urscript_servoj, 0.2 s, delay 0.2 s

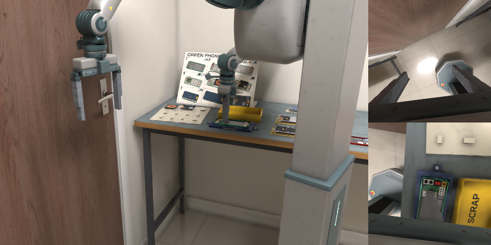R joints 63 57 -110 120 -127 64 -122, 400 -306 31, 0 0 -100, 30 -95 0, 0. L joints 114 -24 142 126 -84 -44 -94, 462 319 218, 0 0 -100, 0 -100 0, 128. Torso joints 908. Base. Camera -365 922 534, 60 -73 -34, -77 -63 0
servoj([1.1026, 0.9945, -1.9128, 2.0985, -2.2250, 1.1102, -2.1374]) # right
rq_move(255) # right
servoj([1.9863, -0.4113, 2.4785, 2.2001, -1.4747, -0.7663, -1.6492]) # left
rq_move(0) # left
set_torso([0.908])
set_base([0.000, 0.000, 0.0000])

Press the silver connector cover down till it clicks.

servoj([1.1446, 1.0010, -1.9168, 2.1131, -2.1866, 1.1252, -2.1267]) # right
rq_move(175) # right
set_base([0.000, 0.000, 0.0002])
